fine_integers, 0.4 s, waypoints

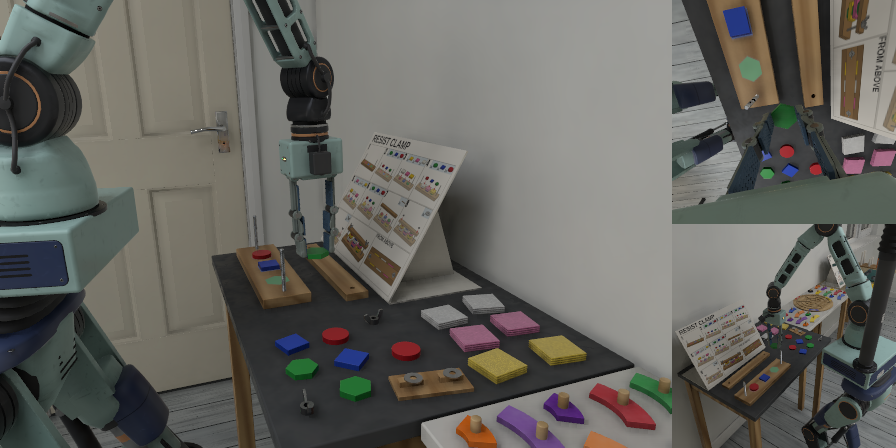R 398 165 115, 1 0 -100, 95 32 1, 39. Base. Camera 355 -714 386, 9 96 -26, 99 -10 -3
39805,16452,11452,18261,25511,55,3906,0,0,0

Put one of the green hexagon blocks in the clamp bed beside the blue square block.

33952,22707,9598,19163,24879,16,3328,-3,3,0
